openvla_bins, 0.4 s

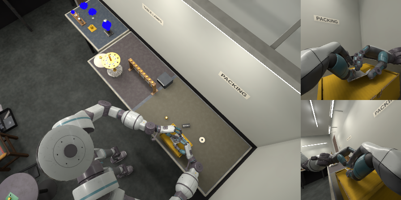R 213 356 1562, -76 -36 55, 24 -93 -27, 24, tips 22 34 153, 30 78 155, 6 78 154. L 235 305 1585, 71 53 47, -71 53 47, 19, tips 23 -37 154, 30 -76 155, 6 -77 154. Base. Camera 1711, -2 -35 -94

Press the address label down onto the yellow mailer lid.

128 127 128 128 128 128 44 128 129 128 128 128 128 128 128 128 128 128 128 128 128 128 51 127 126 127 128 128 128 128 128 128 128 128 128
